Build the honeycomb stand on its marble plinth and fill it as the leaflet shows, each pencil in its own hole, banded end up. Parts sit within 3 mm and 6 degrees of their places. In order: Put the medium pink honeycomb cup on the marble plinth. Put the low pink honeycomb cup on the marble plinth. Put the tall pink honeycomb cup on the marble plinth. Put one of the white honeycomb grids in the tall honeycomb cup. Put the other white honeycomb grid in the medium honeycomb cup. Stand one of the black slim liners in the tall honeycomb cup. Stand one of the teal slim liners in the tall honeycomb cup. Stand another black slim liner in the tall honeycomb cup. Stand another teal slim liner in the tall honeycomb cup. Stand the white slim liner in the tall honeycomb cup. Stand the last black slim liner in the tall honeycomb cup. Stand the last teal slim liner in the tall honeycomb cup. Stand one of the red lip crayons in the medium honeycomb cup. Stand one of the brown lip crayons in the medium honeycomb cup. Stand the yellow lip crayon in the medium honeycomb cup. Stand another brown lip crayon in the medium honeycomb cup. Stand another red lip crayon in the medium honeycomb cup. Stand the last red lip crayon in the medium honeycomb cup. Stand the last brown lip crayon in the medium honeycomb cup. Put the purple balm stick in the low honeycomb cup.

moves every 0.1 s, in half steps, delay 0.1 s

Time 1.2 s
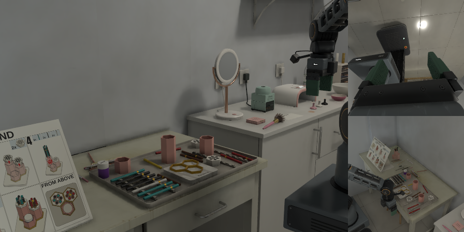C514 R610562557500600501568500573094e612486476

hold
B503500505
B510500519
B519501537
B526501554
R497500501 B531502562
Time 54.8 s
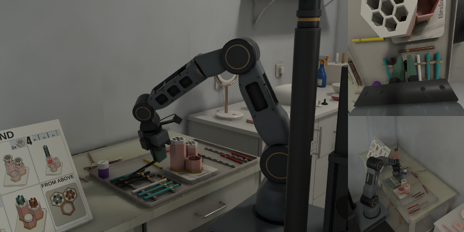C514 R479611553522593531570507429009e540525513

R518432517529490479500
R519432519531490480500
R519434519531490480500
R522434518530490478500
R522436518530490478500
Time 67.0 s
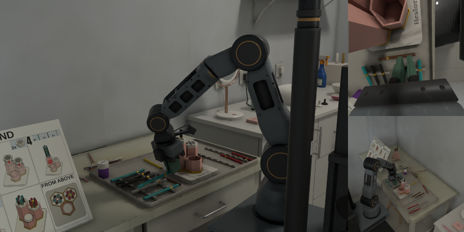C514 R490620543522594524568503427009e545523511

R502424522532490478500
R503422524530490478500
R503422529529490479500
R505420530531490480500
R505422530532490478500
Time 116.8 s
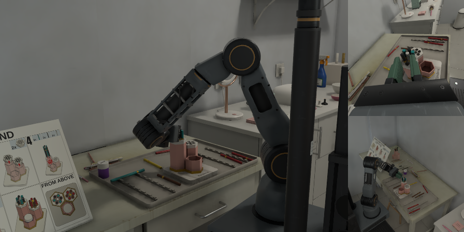C514 R490593558535529589592507461020e538526507

R473522508471508521500
R472526510471508521500
R468528513469508520500
R467530514469510520500
R467530514472510519500
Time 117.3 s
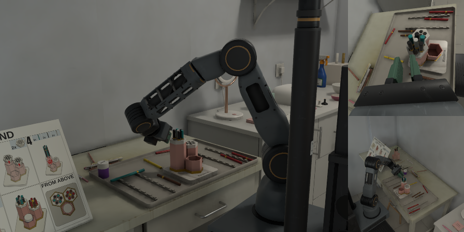C514 R481600561534561572586511450020e535527511

R469532515472508519500
R469534515469508520500
R469532515469508520500
R469534515469510520500
R473534513471510521500
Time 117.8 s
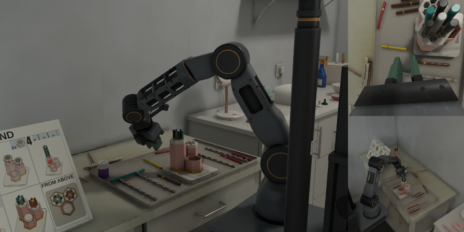C514 R472609565526583549579510440020e531530517

R476532512471508521500
R477532513471508521500
R480532512469510520500
R484530509469510520500
R487526507471508521500
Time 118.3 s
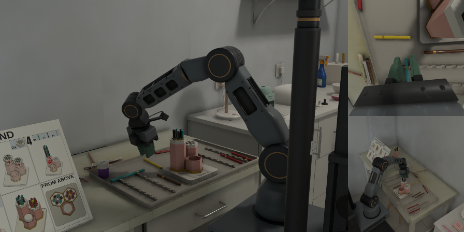C514 R467617568515596525572507431020e529533523

R491526504472508519500
R496526503475508516500
R500528500483506511500
R503528499492502507500
R503518499
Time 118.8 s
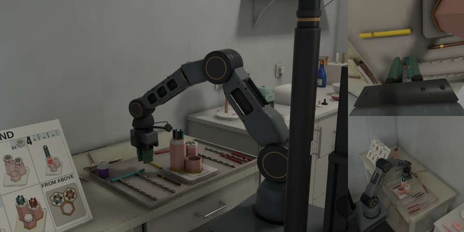C514 R465625569500600501566501425020e528535529

R503506499
R500500500
hold
R500502500
R500512500
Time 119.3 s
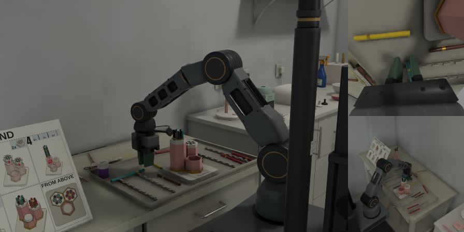C514 R465627569499600500566501425020e528535529

R500524500498502499500
R500524500
R500520500
hold
R500504500
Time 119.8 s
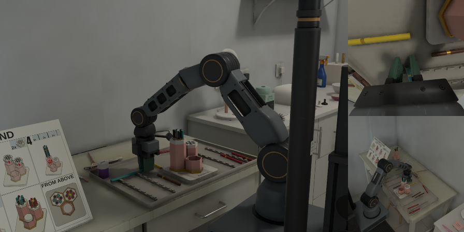C514 R465632569499600500566500425020e526537531

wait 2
R500500500500500500496
hold
R500500500500500500496
R500500500500500500496
R500500500500500500496
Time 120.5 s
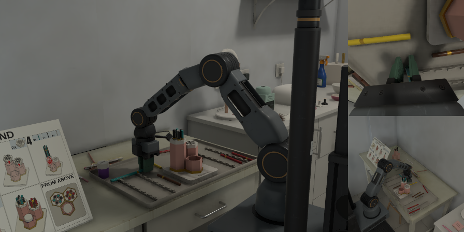C514 R465632569499600500566500425013e526537531

R500500500500500500496
R500500500500500500497
R500500500500500500497
hold
hold
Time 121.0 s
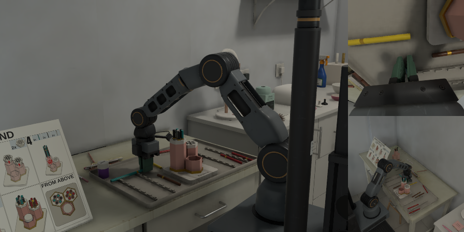C514 R465632569499600500566500425009e526537531

R500488500
R500470500501498498500
R502450501507496495500
R505436503517494489500
R510428503526492485500
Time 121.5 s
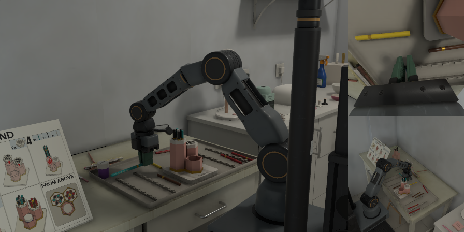C514 R465622569503600506568502426009e529534528

R512424502530492482500
R515422501529492479500
R520422501529490479500
R522422501531490480500
R524422497531490480500
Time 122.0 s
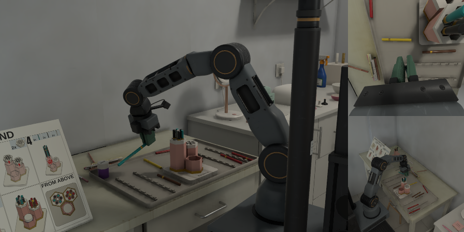C514 R470602570518592534575509434009e534529519

R524422497529492479500
R529422497529492479500
R530424495531492480500
R531426494531490480500
R531430494530490478500
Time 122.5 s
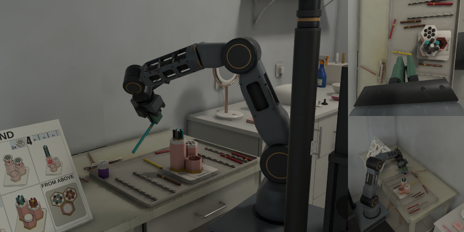C514 R477583569529577557581512443009e540526514

R531432494530492478500
R529436493531492480500
R529438493531490480500
R527444492529490479500
R523450492529492479500
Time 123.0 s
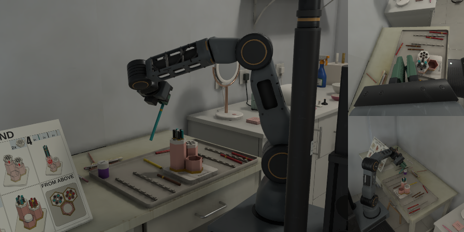C514 R485564567535549580589510455009e549522508

R523456492531492480500
R521462491531490480500
R518468492529490479500
R513476493529492479500
R510484494528492481500
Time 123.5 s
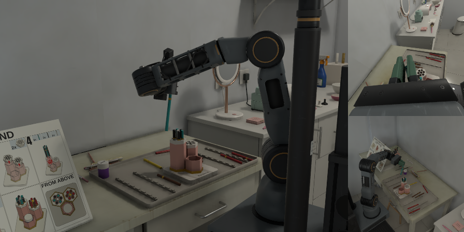C514 R490555564534518592593505465009e554521506

R505492496527492483500
R504508500520494488500
R503530504510496494500
R501542503
R500544500501500498500
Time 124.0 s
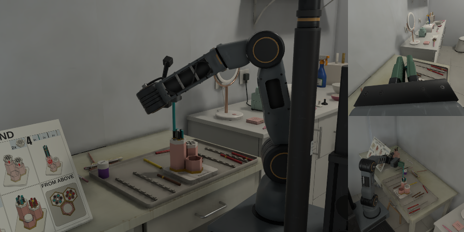C514 R491559564530501595595501470009e552521506

R500532500
R502514501
hold
R500500500
hold
R500504500
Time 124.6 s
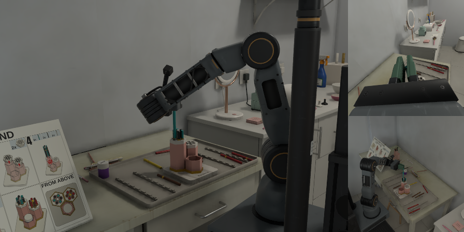C514 R491563564530501595595500470009e550522506

R500512500
R500526500
R500542500502500501500
R500560500
R500574500
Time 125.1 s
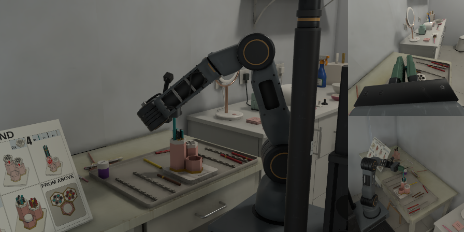C514 R491572564531500595595501469009e545523507

R500576500
R500568500
R502554501
R502538501
R500520500
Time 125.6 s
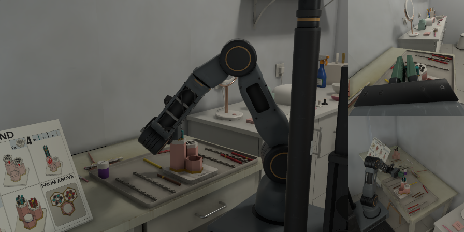C514 R492588564531500595595501469009e535527509

R500508500
hold
hold
hold
R500498500500500500511
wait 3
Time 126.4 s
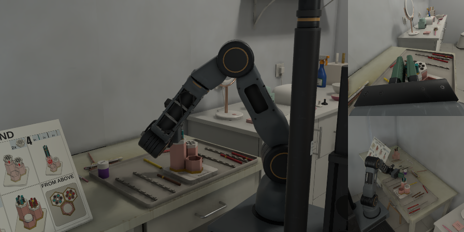C514 R492589564531500595595501469009e534527509

hold
hold
hold
hold
hold
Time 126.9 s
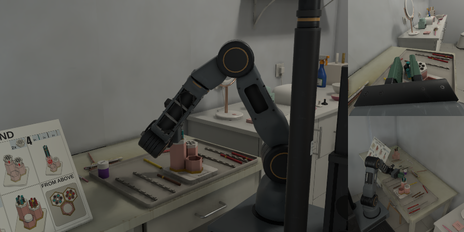C514 R492589564531500595595501469020e534527509

hold
R497494489497500501496
R493484478496500500500
R499478486489496499496
R510478503481490497497
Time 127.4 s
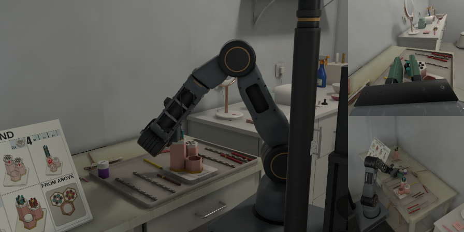C514 R491587561530503595595500470016e538526507

R521482516472488497500
R526490519469486495500
R533498520466486496500
R540504523466486496500
R547510527466484496500
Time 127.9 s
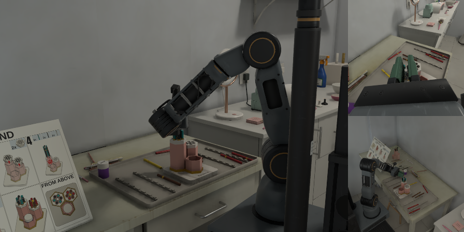C514 R497584566519527594598490483013e557520506

R551516527466484496500
R556520530466484496500
R560524532466486496500
R564528534466486496500
R565530535466486496500
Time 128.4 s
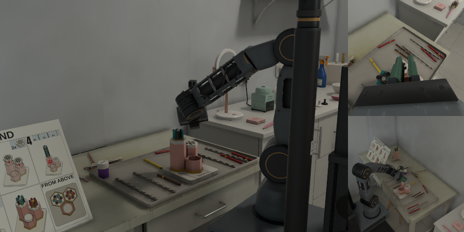C514 R510588573509552585599484500013e573520501

R568532534466484496500
R568536534466484496500
R569538532467484494500
R569542532467486494500
R570544530467486494500
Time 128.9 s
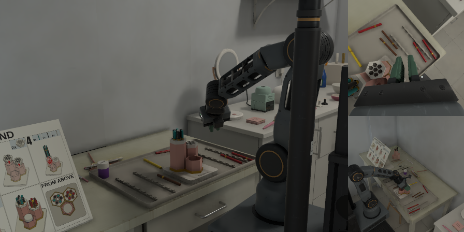C514 R528597583501575566597483519013e577521493

R566544529467484494500
R564542525467484494500
R563544522466484496500
R558544519466484496500
R555546516467484494500
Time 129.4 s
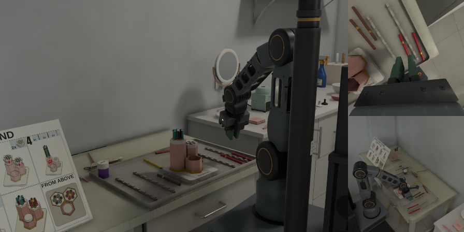C514 R546609590497592540592487537013e569520501

R549544510467484494500
R545544506467484494500
R538542502467484494500
R531542496471488496500
R522540493481492497500
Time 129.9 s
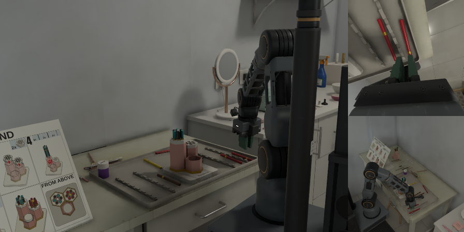C514 R559621593498599510585496552013e566521520

R512536495490496497500
R504522497
hold
hold
hold
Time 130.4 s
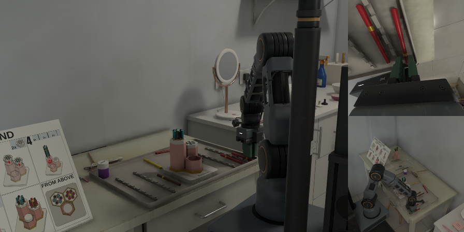C514 R562628592500600500583500556013e566523527

R500512500
R500524500
R500528500500498500500
R500520500
R500512500
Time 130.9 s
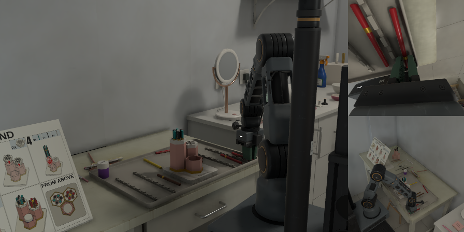C514 R562632592500600500583500556013e566524530

R500512500
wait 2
R500498500
R500480500
R500452500
R500434500
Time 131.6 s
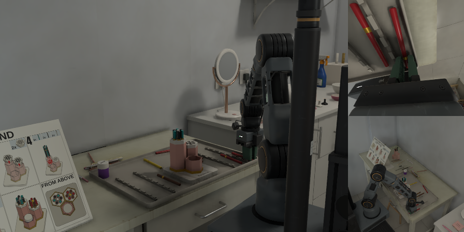C514 R562631592500600500582500557013e566524529

R500428500
R500432500
R500446500
R499464502
R500482500
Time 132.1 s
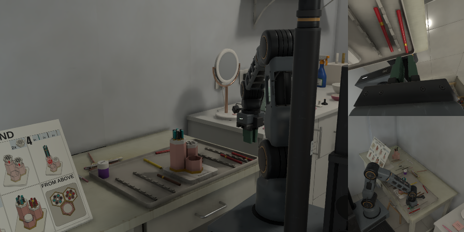C514 R562612592500600501582500557013e567521518

hold
R500500500
hold
hold
hold
R500488500
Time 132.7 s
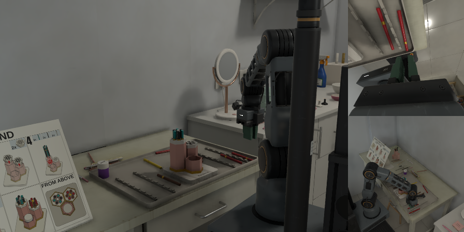C514 R562611592500600501582500557013e567521517

R500482500
R500506500
R500540500
R500570500
R500582500
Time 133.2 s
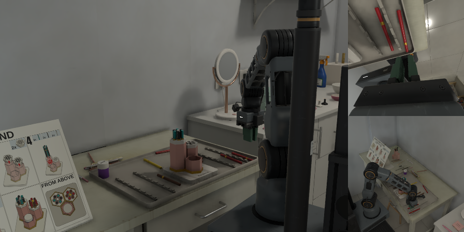C514 R562615592500600500582500557013e567521518

R500572500
R500548500
R501524498
hold
hold
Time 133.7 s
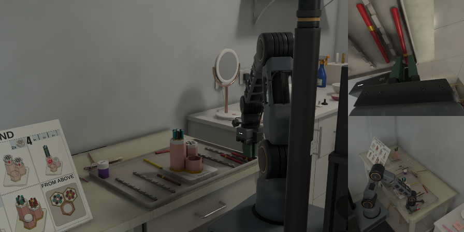C514 R562628592500600501582500557013e567523528

hold
R499512502
R499524502
R500526500
R500518500
R501512498
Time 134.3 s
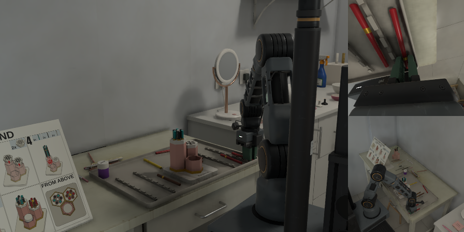C514 R562632592500600501582500557013e566524531

hold
hold
hold
R500500500500500500497
hold
R500500500500500500497
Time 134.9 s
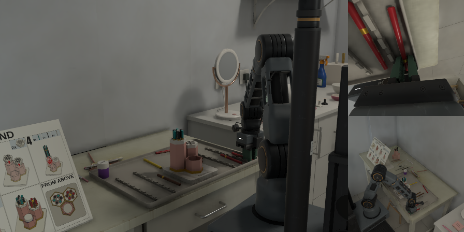C514 R562634592500600501582500557013e566525531

R498500499500500500497
R500500500500500500497
hold
hold
R500500500500500500505
hold
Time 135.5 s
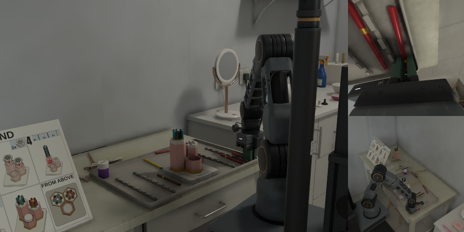C514 R562634592500600501582500557010e566525531

hold
hold
hold
R497488501
R497470501
R495458502495504502500
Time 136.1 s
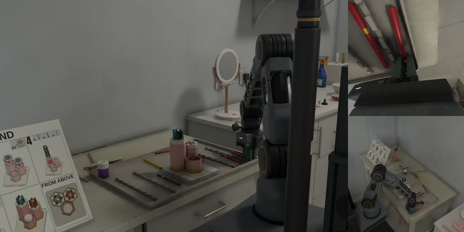C514 R562632592500600501582500557009e566524531

R486456501486512506500
R478460502479520509500
R475462500476522512500
R474464498474524511500
R472462494472524510500
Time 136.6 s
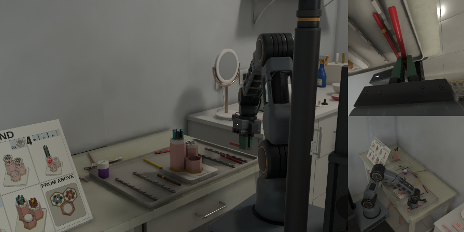C514 R557620592491598483590516540009e566524530

R471462491472524510500
R468462492473524513500
R468462492473524513500
R467460489474524511500
R465460488474524511500
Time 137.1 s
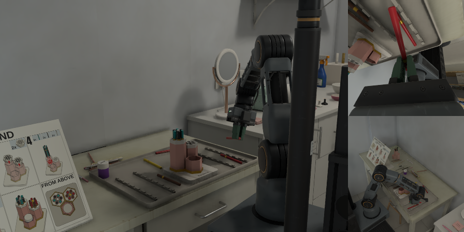C514 R549610590477591465594531516009e566525533

R464460487474524511500
R462462486471524512500
R462462486471524512500
R461462488473524513500
R461462488474524511500
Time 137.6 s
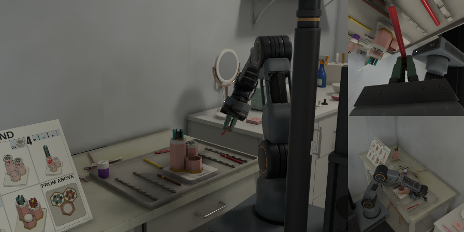C514 R539600587459577451591540487009e566526534

R460462486474524511500
R460464486474524511500
R460466486473524513500
R461466488473524513500
R461468488474524511500
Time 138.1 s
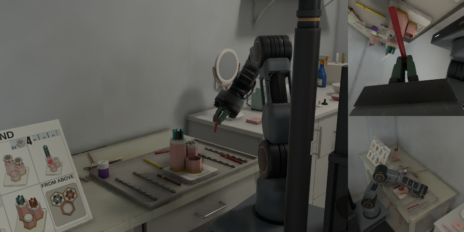C514 R528590583440558445580542457009e565526534

R461470488474524511500
R461474488472524510500
R463476489474524511500
R463476489473524513500
R464480490473524513500
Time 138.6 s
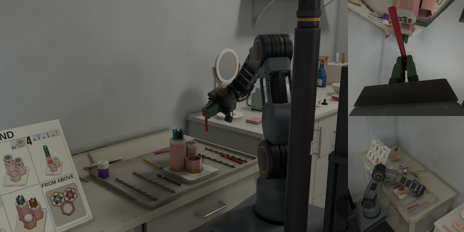C514 R518583580423538448564535431009e565525531

R466484491474524511500
R468486492474524511500
R467488494474524511500
R469492495474524511500
R472496497474524511500
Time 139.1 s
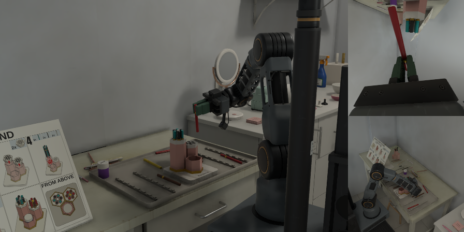C514 R509579578410518460543521412009e564523528

R474498498472524510500
R473502499475524509500
R472508497476522510500
R477516497483516507500
R485526499489508503500
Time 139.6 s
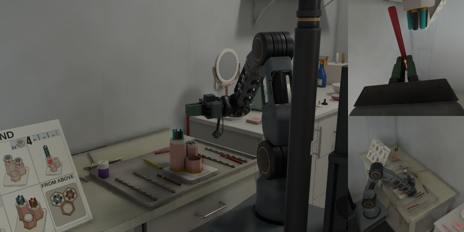C514 R501580577403502477523502403009e564523525

R493526501
hold
hold
hold
R500506500
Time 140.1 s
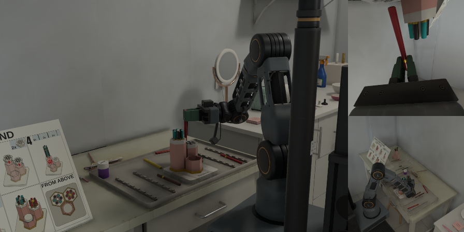C514 R500583577402500480520499402009e562524528

R500510500500502500500
R500512500
R500512500
R500508500
hold
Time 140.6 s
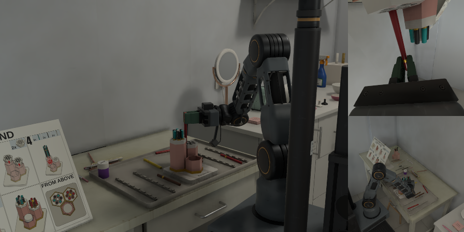C514 R500586577402500480520499402009e562524530

hold
R500516500
R500532500
R500548500
R500558500
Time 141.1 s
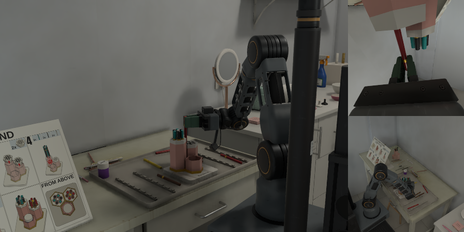C514 R500592577402500480520499402009e561526534

R500554500
R500542500
R501528498
R500520500
hold
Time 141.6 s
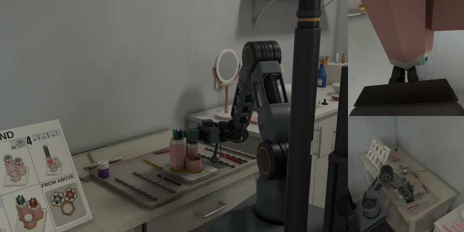C514 R500602577402500480520499402009e559530542

hold
R500500500
hold
R500500500500500500511
hold
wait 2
